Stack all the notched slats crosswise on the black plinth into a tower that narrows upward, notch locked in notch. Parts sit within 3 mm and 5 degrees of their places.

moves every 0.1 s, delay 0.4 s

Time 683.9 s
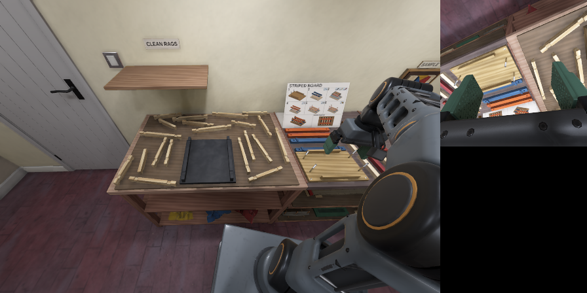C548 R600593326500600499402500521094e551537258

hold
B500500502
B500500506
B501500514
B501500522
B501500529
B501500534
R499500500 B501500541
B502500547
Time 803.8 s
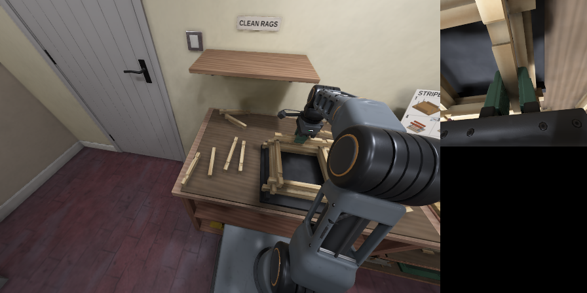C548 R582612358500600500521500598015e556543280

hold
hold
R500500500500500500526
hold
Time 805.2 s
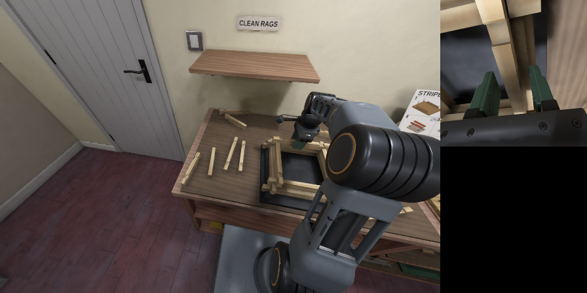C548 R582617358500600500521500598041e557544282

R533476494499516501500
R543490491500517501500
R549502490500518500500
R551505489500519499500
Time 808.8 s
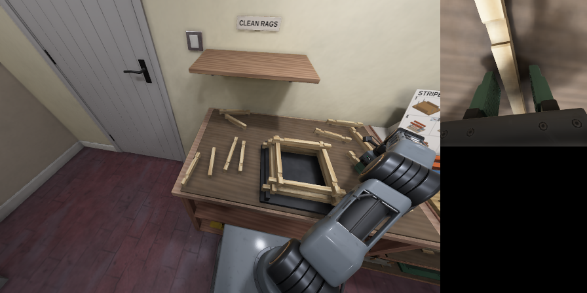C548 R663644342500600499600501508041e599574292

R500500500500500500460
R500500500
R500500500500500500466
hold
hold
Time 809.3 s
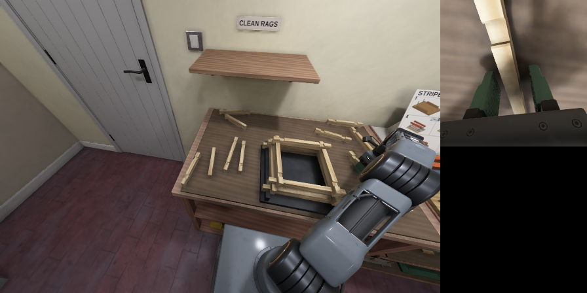C548 R663644342500600499600500507038e599574292

hold
R500492500
R499479500
R498465499500498500500
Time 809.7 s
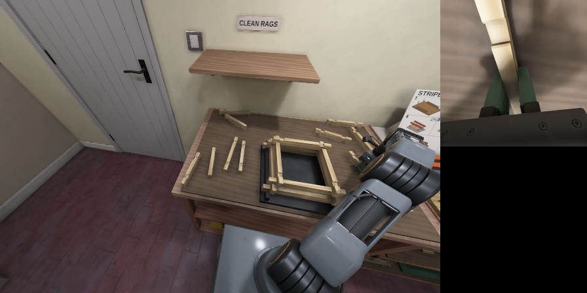C548 R663644342500600499600500507015e599574292

R497455499500494500500
R494448498500489500500
R489446498500485500500
R482449496500482500500
R474455494500481501500
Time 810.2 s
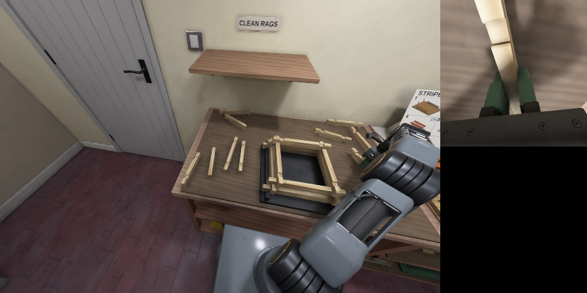C548 R663637342500600500600500508015e598571291

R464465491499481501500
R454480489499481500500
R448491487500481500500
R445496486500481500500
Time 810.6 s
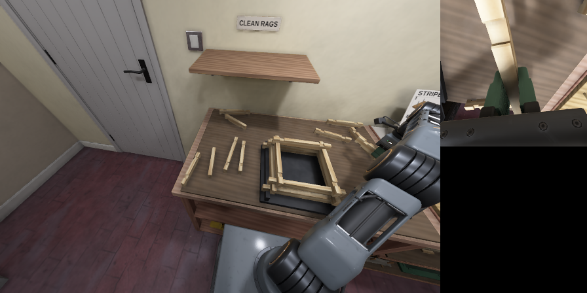C548 R659615341501600500596499528015e593564288

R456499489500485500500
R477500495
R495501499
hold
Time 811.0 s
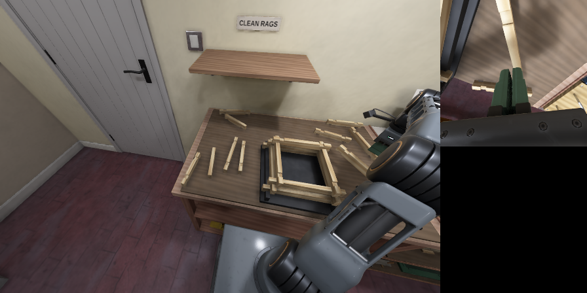C548 R641605336501600500585500553000e579550280

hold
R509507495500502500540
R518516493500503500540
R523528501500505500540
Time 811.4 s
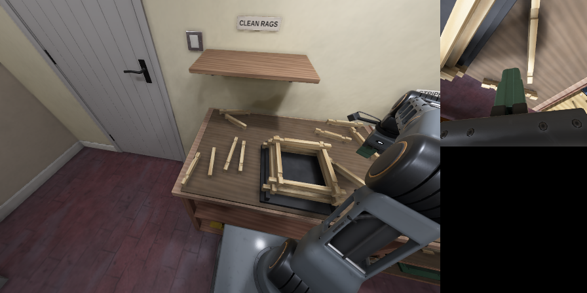C548 R629605333501600500577499564000e570544274

R522536512500506500540
R517543515500506500540
R511545511501506500533
R505540506501505500500
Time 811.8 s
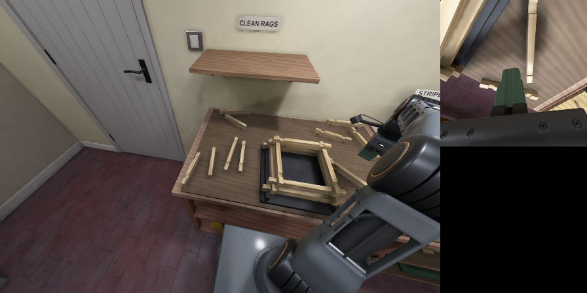C548 R633608332501600500578500562000e572545275

R502533503
R501519501500501500500
R500506500
hold
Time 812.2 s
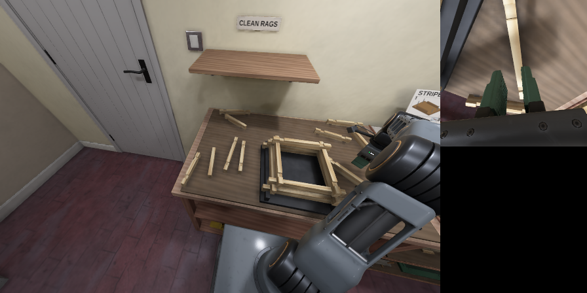C548 R640625336500600500583500555027e580551282

hold
R500508499
R500516499
R500520499
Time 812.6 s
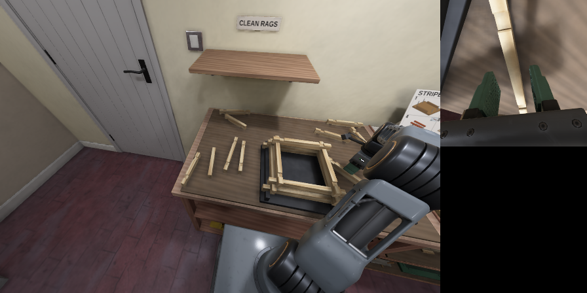C548 R641634337500600500585500553042e583554284

R501518500
R500516500
R500513500
hold
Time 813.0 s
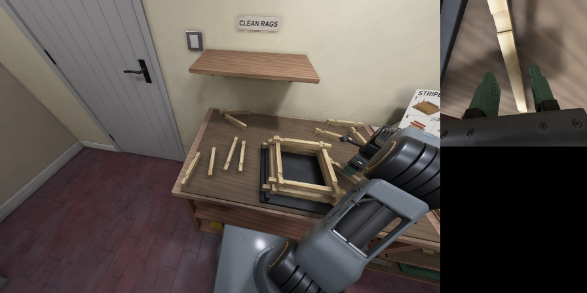C548 R641638337500600500585500553042e583555284

R500502500
hold
hold
R500500500500500500460
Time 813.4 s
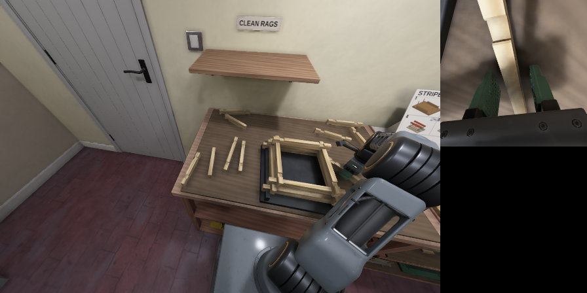C548 R641644337500600500585500553042e585556286

R500500500500500500460
R500500500500500500460
hold
R500500500500500500467
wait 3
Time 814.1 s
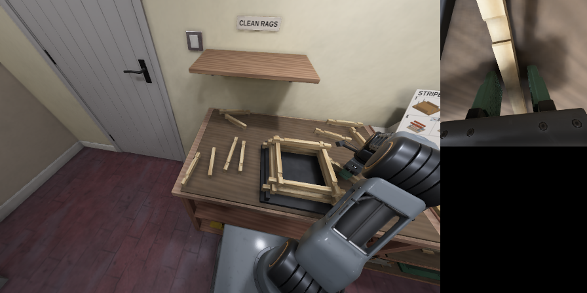C548 R641644337500600500585500553033e585557286

R500492500
R500479500
R500464500
R499453499
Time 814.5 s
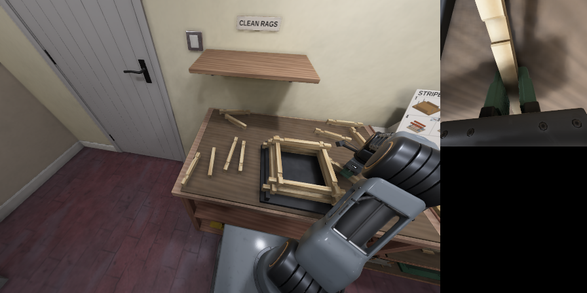C548 R641644337500600500585500553015e585557286

R498446499500497500500
R497444499500491500500
R495444498500488500500
R493445497499487500500
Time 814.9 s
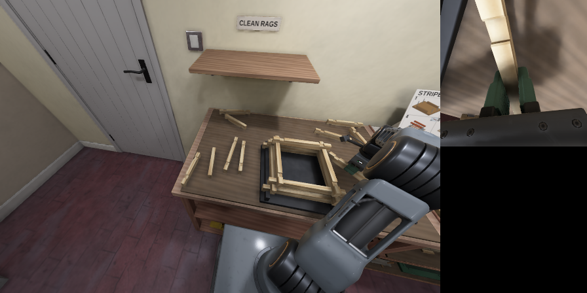C548 R641634337500600500585500553015e583554284

R486448494499486500500
R478455490500486501500
R467470485500486501500
R457492481500486500500
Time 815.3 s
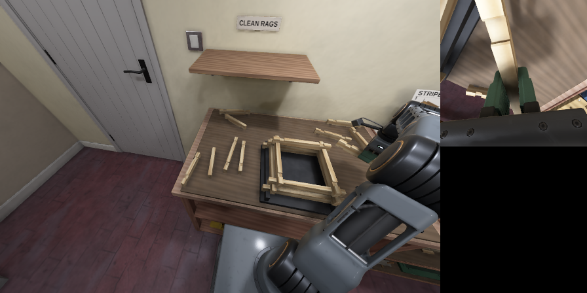C548 R639611336500600501577499563015e578549280

R451508480499486500500
R448512480499486500500
R447512482500487501500
R447511485500487501500
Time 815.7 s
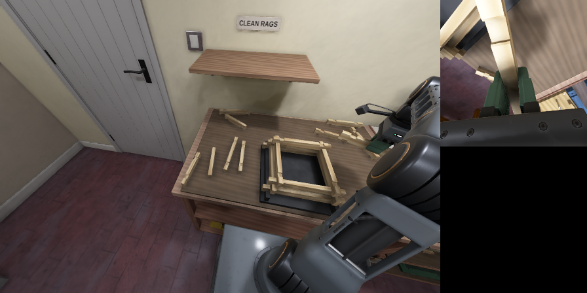C548 R628595331500600500563500578015e570544274

R446511486500486500500
R446511487499486500500
R447510488500487501500
R450509489500488501500
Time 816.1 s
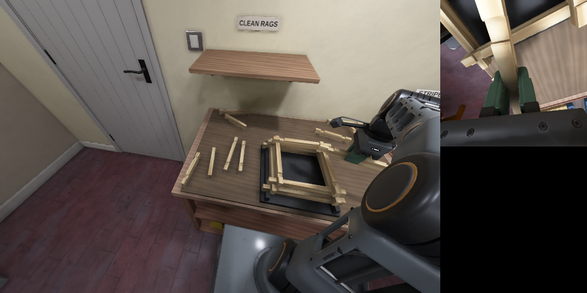C548 R607600323500600500546500589015e555538261

R458512491500491501500
R471516494500495501500
R484515498
R494508499
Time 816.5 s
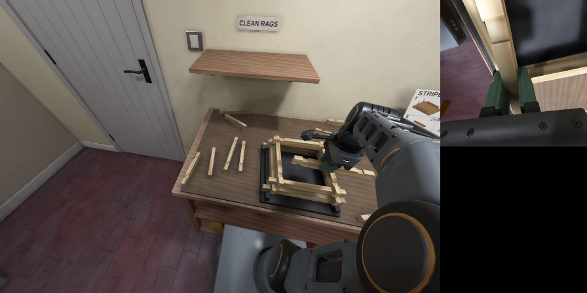C548 R585605318500600500528500596015e544537248

R499502500500500500500
hold
hold
R501506500
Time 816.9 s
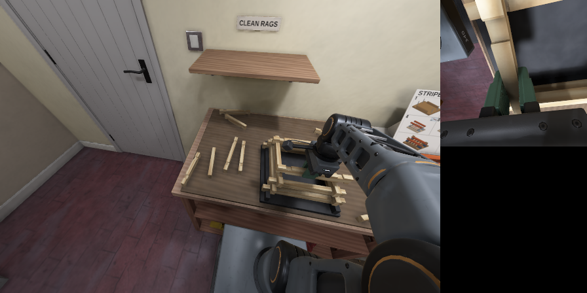C548 R574610315500600500521500598015e542537241

R501512500
R501515500
R501513500
R500510500
R500508500
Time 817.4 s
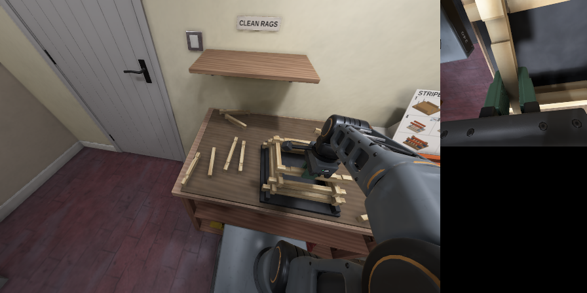C548 R574611315500600500521500598015e542537241

hold
hold
hold
R500501500500500500517
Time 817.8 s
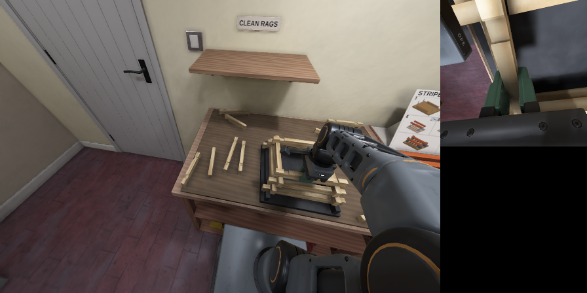C548 R574617315500600499521501598015e543537243

hold
hold
hold
hold
hold
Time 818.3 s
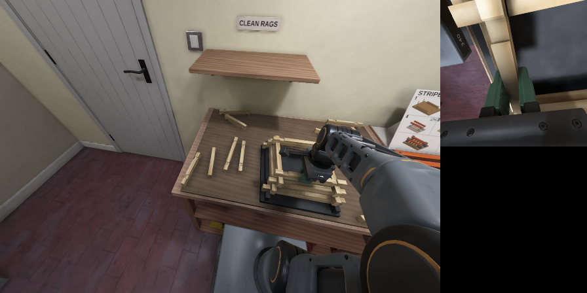C548 R574618315500600500521500598015e543537244

R500497500500499499500
R502486501501495498500
R505473502502491497500
R514466507503487496500
R523467512503484495500
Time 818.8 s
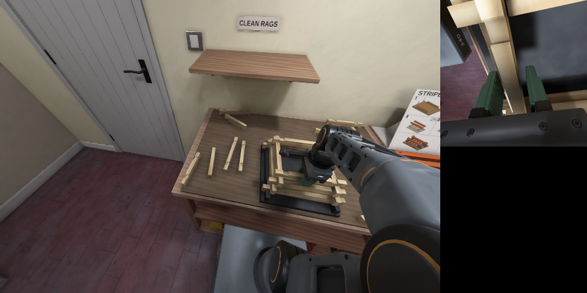C548 R574618315500600500521501598032e543537244

R534479517503482494500
R541493519503482494500
R546500522503482494500
R546501522503482493500
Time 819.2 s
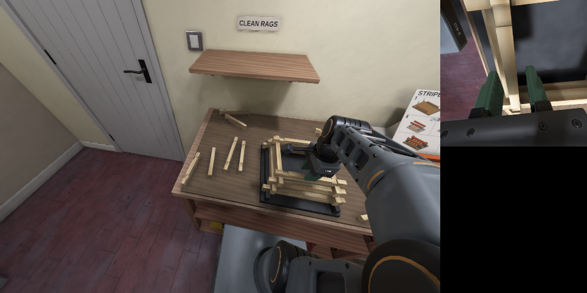C548 R577609317504600502509497600032e542537241

R545502522502482492500
R546502522502482492500
R546502522502482492500
R545502522502483492500
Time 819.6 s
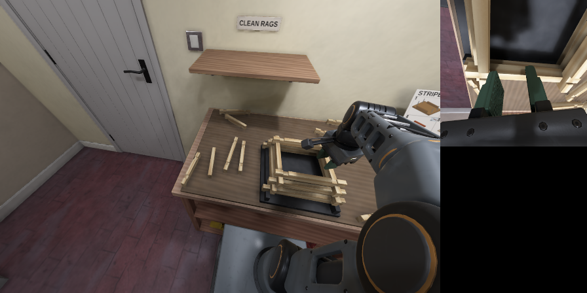C548 R593603324510599508483493598032e545537249

R546503522501483491500
R546503522501483491500
R545503522500482491500
R545503522500483490500
